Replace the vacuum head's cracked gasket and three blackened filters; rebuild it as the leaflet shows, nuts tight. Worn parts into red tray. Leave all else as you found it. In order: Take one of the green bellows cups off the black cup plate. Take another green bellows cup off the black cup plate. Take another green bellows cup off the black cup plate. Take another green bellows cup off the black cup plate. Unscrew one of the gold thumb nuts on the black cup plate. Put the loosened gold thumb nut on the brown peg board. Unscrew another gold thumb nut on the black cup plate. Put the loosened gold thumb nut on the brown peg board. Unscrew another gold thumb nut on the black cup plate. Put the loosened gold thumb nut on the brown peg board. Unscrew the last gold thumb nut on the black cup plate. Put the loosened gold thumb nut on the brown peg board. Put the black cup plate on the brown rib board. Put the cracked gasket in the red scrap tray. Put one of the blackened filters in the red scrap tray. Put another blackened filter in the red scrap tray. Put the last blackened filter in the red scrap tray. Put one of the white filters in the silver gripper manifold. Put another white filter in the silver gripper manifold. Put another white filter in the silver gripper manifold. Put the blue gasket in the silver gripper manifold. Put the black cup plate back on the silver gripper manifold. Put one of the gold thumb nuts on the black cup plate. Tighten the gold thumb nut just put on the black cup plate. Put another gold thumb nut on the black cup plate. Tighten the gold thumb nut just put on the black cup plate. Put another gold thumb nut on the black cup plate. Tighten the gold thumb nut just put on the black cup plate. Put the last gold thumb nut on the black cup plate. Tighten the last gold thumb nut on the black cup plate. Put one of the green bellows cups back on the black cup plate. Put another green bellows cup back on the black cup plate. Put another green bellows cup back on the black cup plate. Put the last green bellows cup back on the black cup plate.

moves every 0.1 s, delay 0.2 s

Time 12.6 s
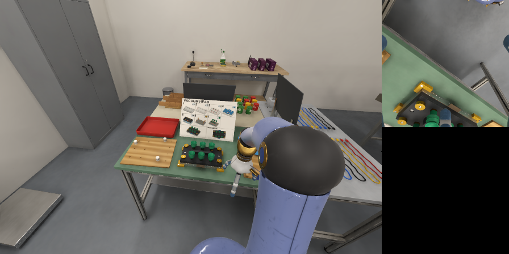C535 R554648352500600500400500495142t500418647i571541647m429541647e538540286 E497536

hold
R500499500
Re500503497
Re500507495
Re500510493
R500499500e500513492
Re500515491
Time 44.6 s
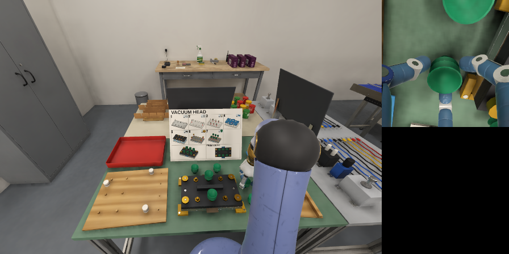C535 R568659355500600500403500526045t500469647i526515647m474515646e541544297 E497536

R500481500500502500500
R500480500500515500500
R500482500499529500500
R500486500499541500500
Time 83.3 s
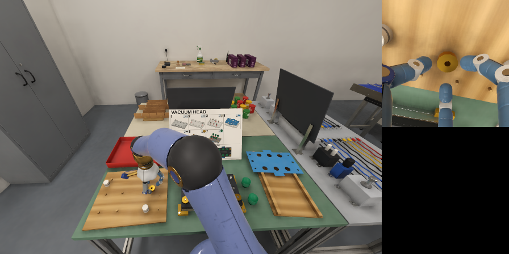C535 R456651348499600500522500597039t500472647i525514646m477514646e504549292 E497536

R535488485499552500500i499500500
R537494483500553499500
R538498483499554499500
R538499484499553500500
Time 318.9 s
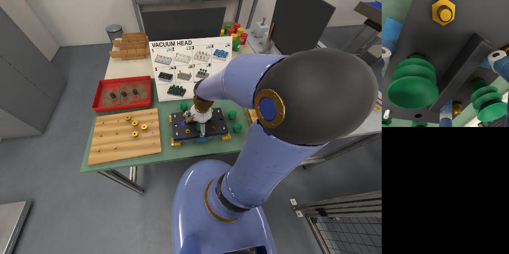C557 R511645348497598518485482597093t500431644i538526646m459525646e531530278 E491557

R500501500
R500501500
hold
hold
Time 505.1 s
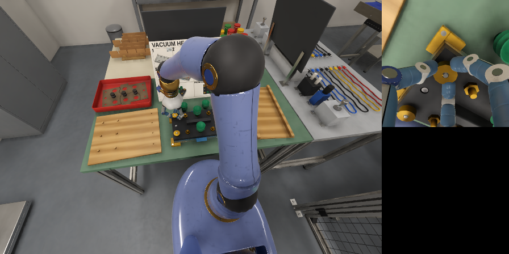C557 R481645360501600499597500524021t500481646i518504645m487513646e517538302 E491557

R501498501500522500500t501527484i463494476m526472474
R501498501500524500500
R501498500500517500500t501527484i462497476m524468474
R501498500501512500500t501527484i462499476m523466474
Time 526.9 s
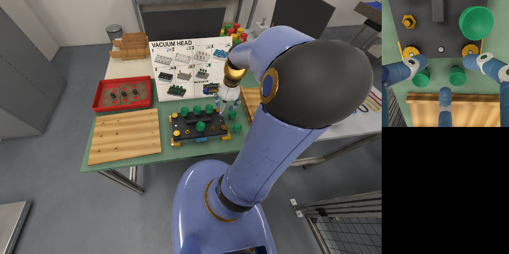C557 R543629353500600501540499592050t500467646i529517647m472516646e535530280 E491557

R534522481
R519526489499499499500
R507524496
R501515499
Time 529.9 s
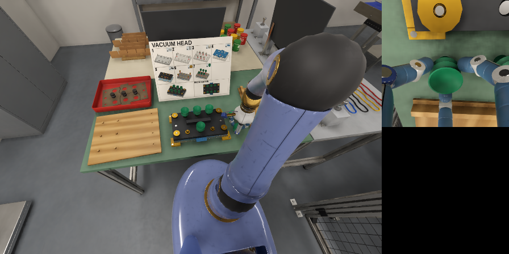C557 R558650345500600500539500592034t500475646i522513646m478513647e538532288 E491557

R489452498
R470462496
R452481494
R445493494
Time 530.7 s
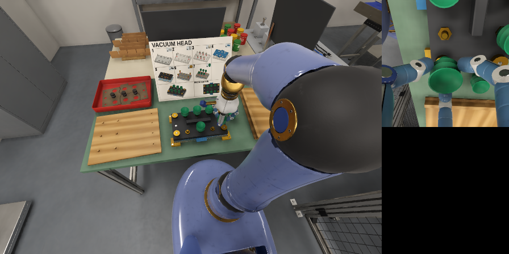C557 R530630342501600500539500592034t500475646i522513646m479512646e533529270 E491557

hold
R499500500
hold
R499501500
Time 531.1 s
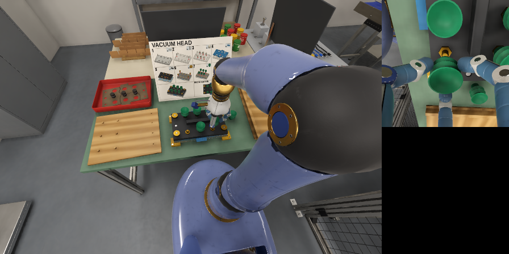C557 R527631342500600500539500592035t500475647i522513646m478513646e532529270 E491557

R499508500
R500515500
R500511500
hold
R500500499
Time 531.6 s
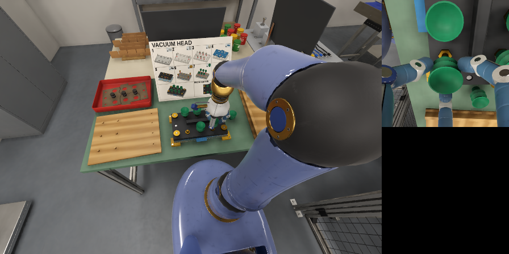C557 R526635341500600500539500592035t500475647i522513646m478513647e532529273 E491557

hold
R500500500
R500502500
R500504500
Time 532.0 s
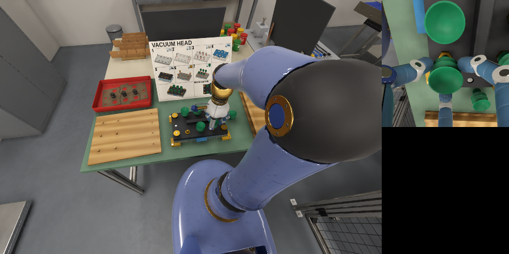C557 R526636341500600500539500592035t500475647i522513646m478513647e532529273 E491557

R500505500
R500505500
R500505500i496497499m504497499
R500504500
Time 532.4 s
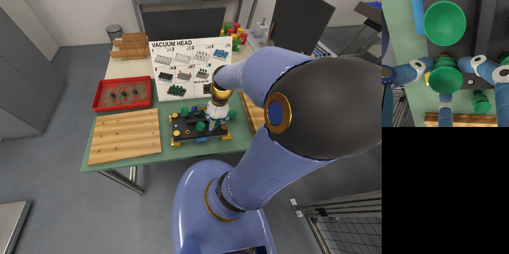C557 R526638341500600500539500592035t500475647i522513646m478513647e532529274 E491557

R500502500
R500501500
hold
hold
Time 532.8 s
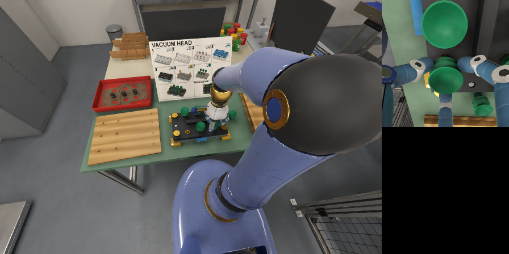C557 R526639341500600500539500592035t500475647i522513646m478513647e532529275 E491557

Rt500506498i494495497m508494497
Rt500512496i485491493m516490493
Rt500520491i476486486m525484486
Rt500523489i473484484m528483483
hold
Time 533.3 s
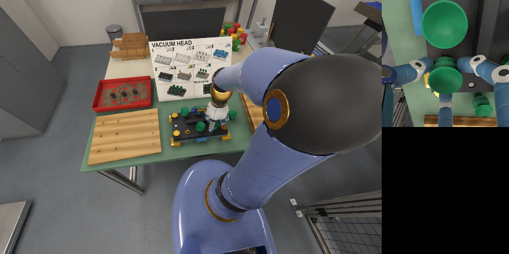C557 R526639341500600500539500592033t500475647i521512646m479513647e532529275 E491557

R500502500
R500504500
R500505500
R500507500t500525487i471483481m531481479
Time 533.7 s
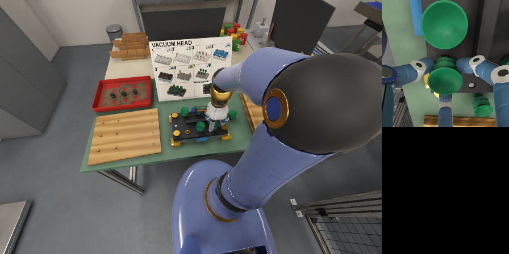C557 R526639342500600500539500592032t500476646i521512646m479513646e532529275 E491557

R500509500t500528485i468481478m534479476
R500511500t500531482i465480474m537478472
R499512500t500530483i465480475
R500500501
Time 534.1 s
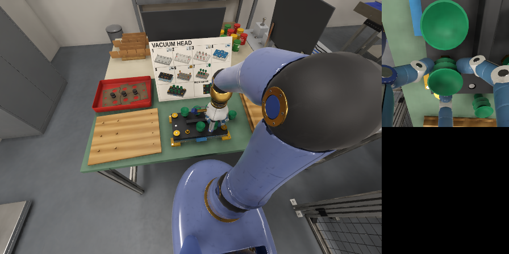C557 R526640342500600500539500592031t500476646i520512645m479513646e532529276 E491557

hold
hold
hold
hold
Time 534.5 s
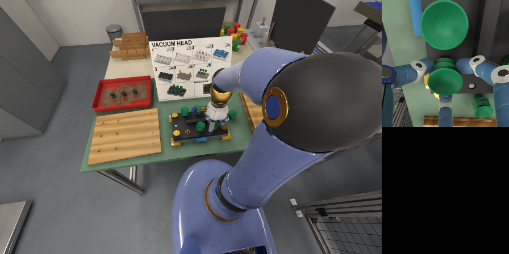C557 R526640342500600500539500592031t500476646i520512645m479513646e532529276 E491557

hold
R500500500
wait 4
R500501500500501500500t500518492i479488489m522487488
R499501500500502500500t500502499i498499499m503498499
R499501500500503500500t500499500i501500500m499500500
Rt500498500i501501500m499500500
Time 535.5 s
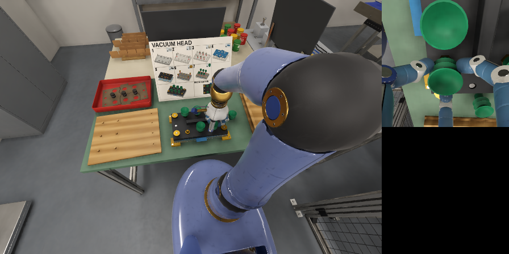C557 R526640341500600500540500592033t500476646i521512645m479513646e532529276 E491557

R500501500500501500500t500498500i501501500m499500500
R500500500t500498500i501501500m499500500
R500499500t500494500i505503500m495502500
R500497500i505503501m494503500
R500489500m495502500
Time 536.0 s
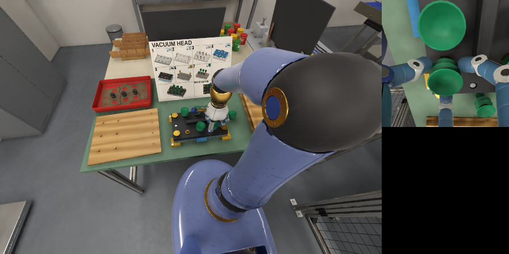C557 R526640341500600500542500591039t500472646i523513646m476515647e532529276 E491557

R502481501t500498501m498501500
R509476508
R519477516i501501500
R531485527
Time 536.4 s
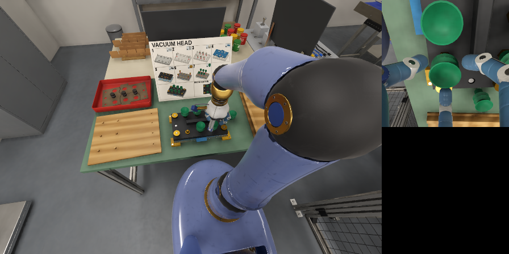C557 R527634342500600500542500591049t500467646i528516646m471517647e533529272 E491557

R539495533500499500500
R543500537500498500500
R543503536
R536515530501499499500
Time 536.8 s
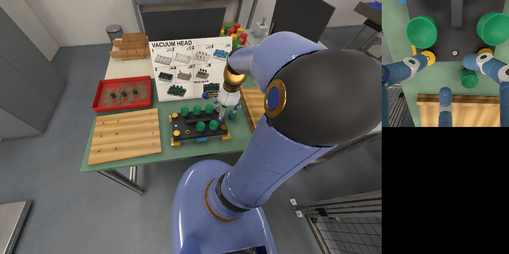C557 R541629354499600500541501591050t500467647i528517646m471517647e535530283 E491557

R526526522501498499500
R513528512
R505525504
R500515500
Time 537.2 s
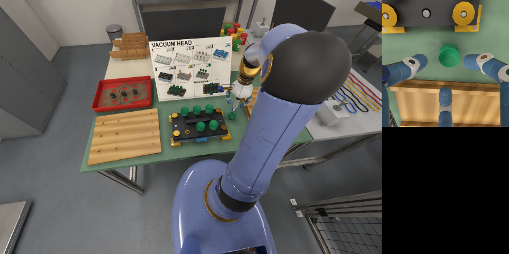C557 R555636366499600499539501592050t500467647i529517646m471517647e539534297 E491557

hold
hold
hold
R499511500t500501500
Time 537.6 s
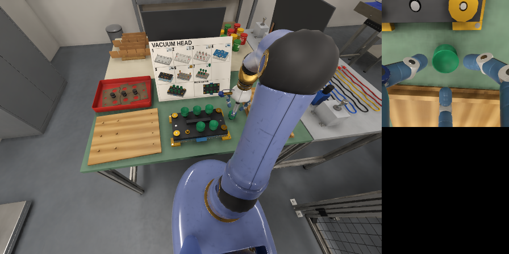C557 R555641366500600500539500592050t500467647i529517646m471517647e539535299 E491557

R498521501
R499524501
R500521500
R500512500
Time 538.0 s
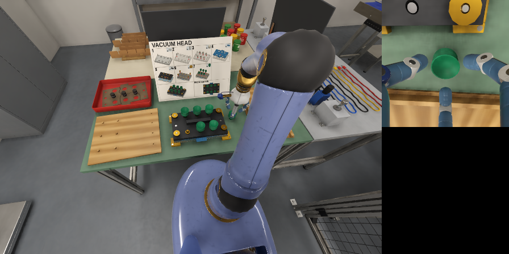C557 R554647366500600500538500592050t500468647i529517646m471517647e540536303 E491557

hold
hold
R500500500
Rt500503500i498499500m502498500
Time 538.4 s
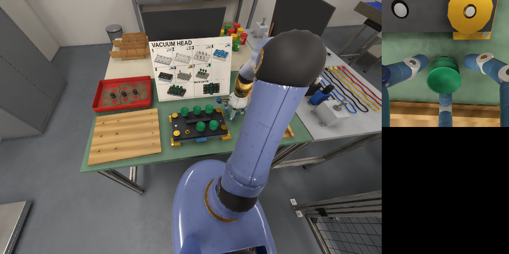C557 R555652366500600500538500592049t500468647i529517646m471517647e540537304 E491557

Rt500506500i496497500m504497500
Rm504497500
Rt500506500i496498500m504498500
Rt500506500i496498500m505498500
Rt500506500i496498500m504498500
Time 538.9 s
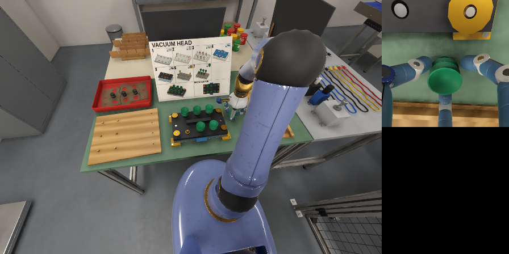C557 R555652366500600500538500592039t500474647i525514646m475514647e540537305 E491557

Rt500500499i496498500m500499500
Rt500503498i497498498m504497498
Rt500504498i496498498m505497498
hold
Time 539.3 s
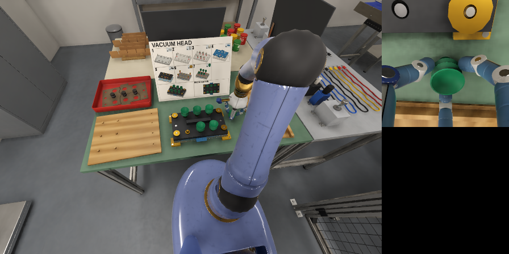C557 R555652366500600500538500592036t500476647i523513647m476514647e540537304 E491557

Ri497498499
hold
hold
R500487499
R500471499500501500500
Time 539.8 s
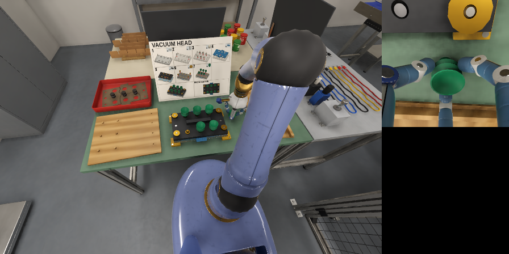C557 R555652366500600500538500592034t500477646i522513646m477514647e540537305 E491557

R500456499500505500500
R497447499500511500500
R482452491499519500500
R465466482499525500500
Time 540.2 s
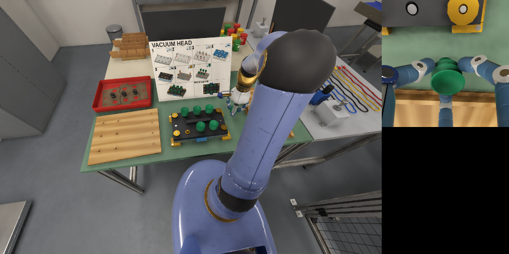C557 R554638366500600501543499590034t500477646i522513646m477514647e538533295 E491557

R453482476500527500500
R447494473500527501500
R444499472499527501500
R444501472499528501500m503496498
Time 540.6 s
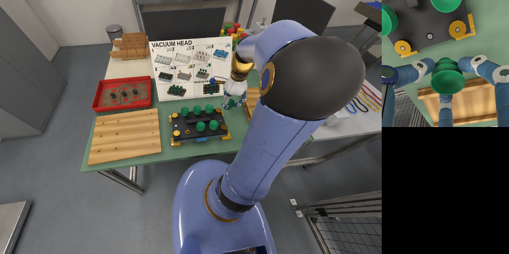C557 R539625358501600501572499569034t500477646i522513646m478514647e534530281 E491557

R444501472499528501500
R444500472500527501500
R446502473500523501500
R452505475499518501500
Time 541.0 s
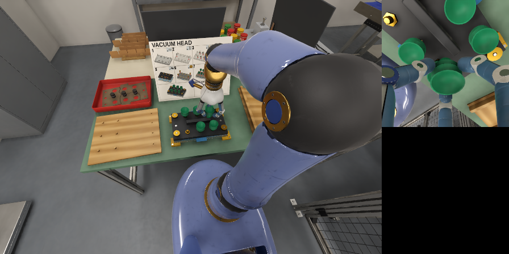C557 R515625346501600501594499535034t500477646i522513646m477513646e532529273 E491557

R468512484499511501500
R484518492
R494514497
R498505499
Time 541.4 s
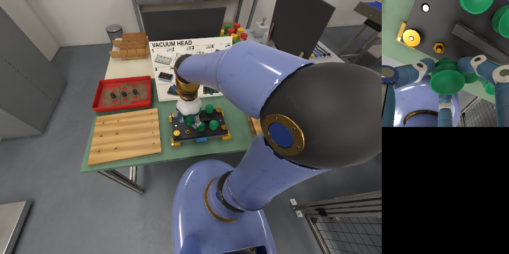C557 R498629338501600500599499513034t500477646i522513646m477513646e530529273 E491557

hold
hold
R501508501
R501515501
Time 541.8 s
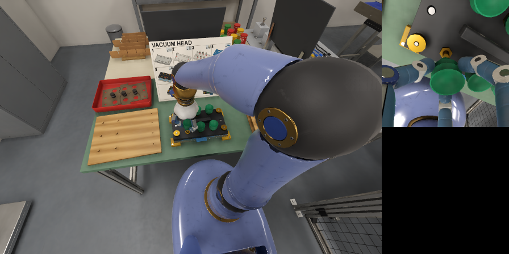C557 R497631337501600500599499513034t500477647i523513646m477513646e530529274 E491557

R500511501
hold
hold
Rm504498499
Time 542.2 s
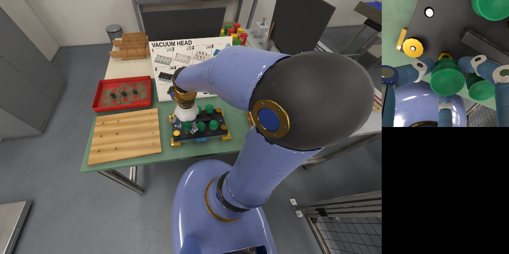C557 R497636337500600500599500513035t500477647i523513646m477513646e529529276 E491557

R500501500
R500502500
R500504500
R501505500
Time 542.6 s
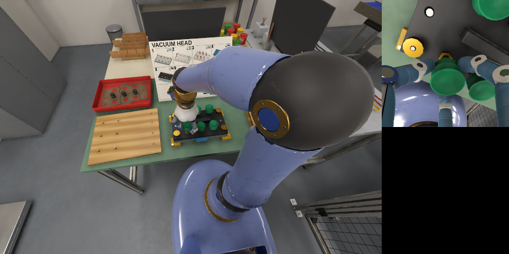C557 R497636337500600500599500513035t500477647i523513646m477514646e529529276 E491557

R500505500
R500504500
R500504500
R500503500
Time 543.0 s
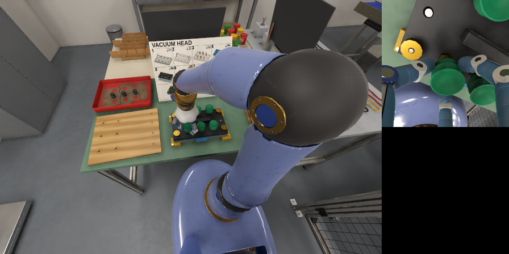C557 R497638337500600500599500513035t500477647i523513646m477514646e529530278 E491557

hold
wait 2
Rt500509497i490494496m511494496
Rt500516493i481489490m520488490
Rt500523489i473484484m528484484
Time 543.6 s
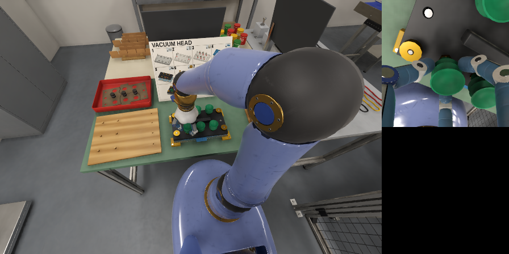C557 R497639337500600500599500513035t500477647i523513646m477514646e529530278 E491557

Rm527484484
R501501500i473485484
R501503500
R500505500
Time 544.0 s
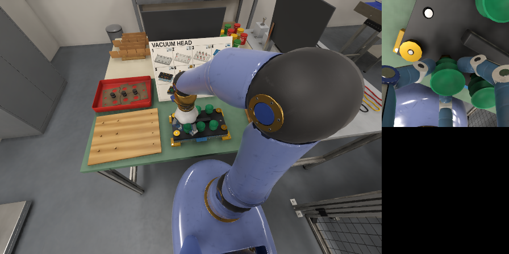C557 R497639337500600500599500513032t500478646i522512646m478513646e529530278 E491557

R500505500t500523488i472484483m528483483
R501507500t500526486i469483480m532482480
R501509500t500529483i466481477m535480476
R501511500t500530482i465480475m536479474
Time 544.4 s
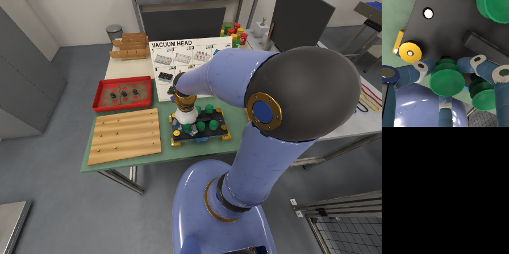C557 R497640338500600500599500513032t500478646i522512645m478513645e528530279 E491557

R501512501
R500500501
hold
R501501501
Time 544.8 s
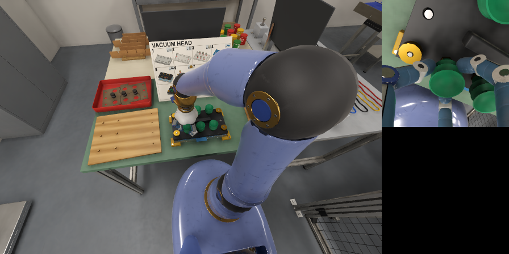C557 R496640338500600500599500513031t500478646i521512644m478512645e528530280 E491557

hold
hold
hold
R500500500
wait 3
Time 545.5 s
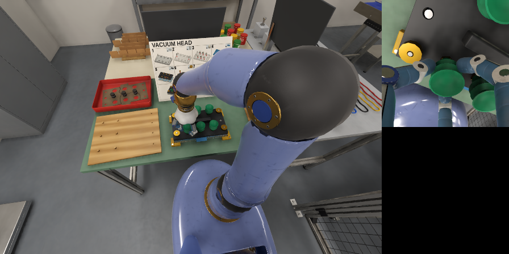C557 R496640337501600500599499513031t500478646i521512645m478512645e528530279 E491557

R501500501500499500500t500527485i468482479m533481478
R501501501500498501500t500513495i484491493m517491493
R501501500500497501500t500499500i500500501m501500500
R501501500500497500500i501500500m500501500
R501501500t500499499i501501500m499501500
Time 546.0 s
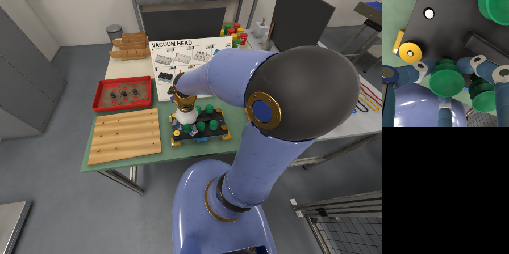C557 R497640337500600500599500515033t500477646i522512645m477512646e528530279 E491557

Rt500499499i501501499m499502499
R501499500t500497500i503502500m498502500
R500497500t500488500i510506500m492506500
R500489500t500480500i514509501m487508501
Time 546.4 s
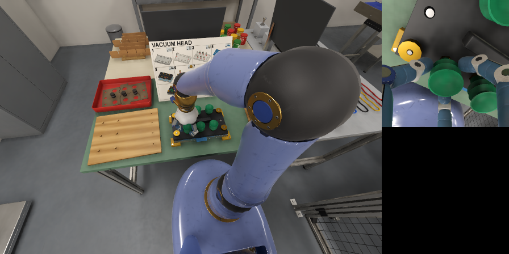C557 R497640337500600500599500517038t500474646i524513645m475514645e528530279 E491557

R500480500t500480500i517510501m484510501
R502466500t500488500i511507501m489507500
R506457500m494504500
R524459500
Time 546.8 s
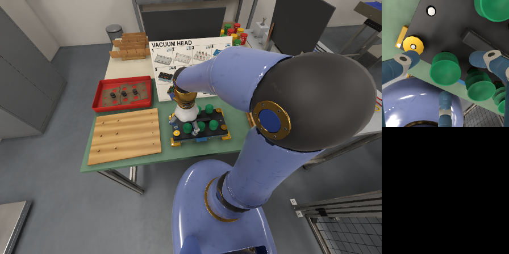C557 R497631337500600500599500517076t500453646i540523646m461523646e530529273 E491557

R543467501
R555478501
R559487501
R558491501
